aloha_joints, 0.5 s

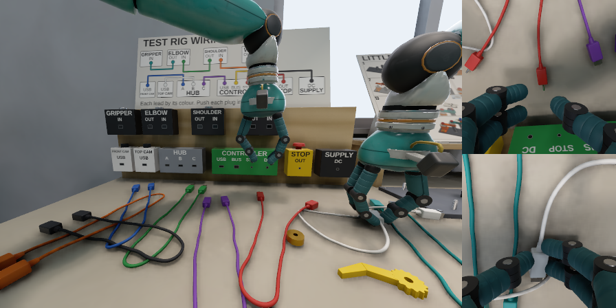R joints 104 99 -89 135 83 -69 -3, 391 -310 21, 10 -3 -99, 42 91 1, 7, tips 0 -13 143, 12 10 145, -12 12 146. L joints 131 20 -88 69 104 -78 -38, 513 -141 109, 9 -7 -99, 41 91 -3, 21, tips 0 19 145, 12 -19 147, -12 -19 147. Torso joints 386. Base. Head -9 9. Camera 188 -15 169, 97 -16 -16, -16 -99 0
[2.288, 0.345, -1.530, 1.209, 1.814, -1.366, -0.657, 0.17, 0.000, 0.019, 0.145, 0.012, -0.019, 0.147, -0.012, -0.019, 0.147, 1.812, 1.724, -1.549, 2.361, 1.455, -1.212, -0.051, 0.06, 0.000, -0.013, 0.143, 0.012, 0.010, 0.145, -0.012, 0.012, 0.146, 0.386, 0.000, 0.000, 0.000, -0.164, 0.161]

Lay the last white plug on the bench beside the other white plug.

[2.288, 0.345, -1.530, 1.209, 1.814, -1.366, -0.657, 0.16, 0.000, 0.019, 0.146, 0.012, -0.018, 0.147, -0.012, -0.018, 0.147, 1.815, 1.747, -1.523, 2.396, 1.477, -1.284, 0.264, 0.00, 0.000, 0.003, 0.136, 0.012, -0.003, 0.139, -0.012, -0.004, 0.139, 0.387, 0.000, 0.000, 0.000, -0.164, 0.161]
